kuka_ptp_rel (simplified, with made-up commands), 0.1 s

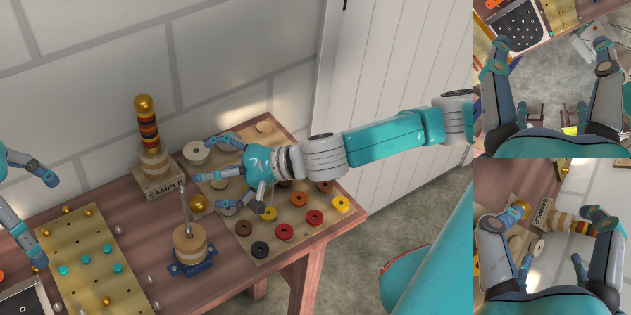R joints 35 41 -51 117 4 -55 97, 528 -120 89, 82 36 -44, 57 -47 68, 97, tips 0 -55 123, 55 0 124, 0 55 124, -56 0 123. L joints 118 58 -93 76 -60 98 -50, 507 249 374, 0 0 -100, 0 -100 0, 126, tips 0 73 123, 73 0 123, 0 -73 123, -73 0 123. Torso joints 440. Camera 109 336 819, 42 -52 -74, -79 -61 -2

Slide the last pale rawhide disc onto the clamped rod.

R: PTP_REL {A1 -0.64, A2 -2.39, A3 1.41, A4 -2.89, A5 -3.79, A6 -0.76, A7 1.71}
R: GRIP(97.2)
L: PTP_REL {A1 0.01, A2 -0.05, A3 0.00, A4 -0.09, A5 0.00, A6 0.03, A7 -0.04}
